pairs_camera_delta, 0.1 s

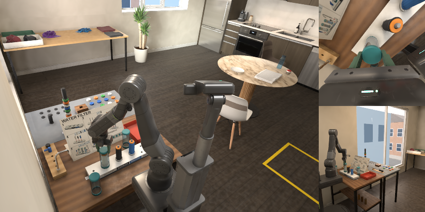R -345 277 1264, -8 82 56, 99 13 -5, 56. Base. Camera 1141, 8 -83 -56

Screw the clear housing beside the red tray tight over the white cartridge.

position x=+0 y=-1 z=+0 rotation rx=-0.1 ry=+1.3 rz=+0.8 grip=+16 | base forward=+0 left=+0 turn_left=+0.0
